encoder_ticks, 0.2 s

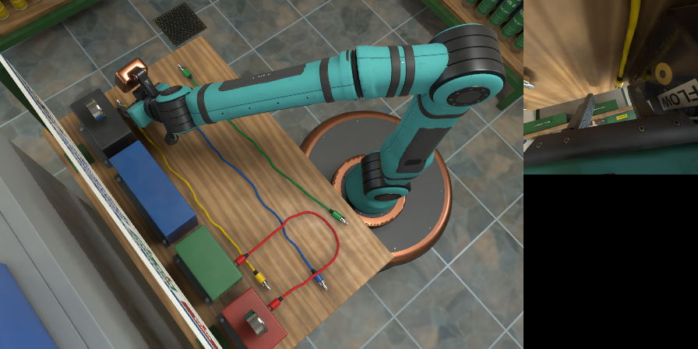R joints 47 3 113 -51 34 79, 481 -599 36, 9 -74 -67, 99 3 10, 58. Camera 694 -75 990, -29 -16 -94, -67 74 8
2588,2078,3329,1466,2430,2948,58

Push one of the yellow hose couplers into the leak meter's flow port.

2588,2089,3332,1453,2420,2966,58
